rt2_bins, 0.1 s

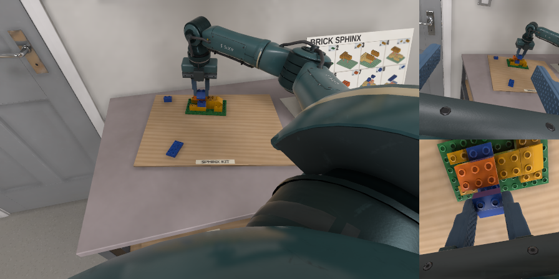R 546 -452 102, 7 -8 -99, -74 -68 0, 30. L 310 242 435, 65 -76 -7, -76 -65 -5, 110. Base. Head -44 47. Camera 87 -55 493, 50 -47 -73, -69 -72 0

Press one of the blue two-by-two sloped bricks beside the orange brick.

0 128 128 125 128 128 128 205 128 128 128 128 128 128 0 128 128 128 128 128
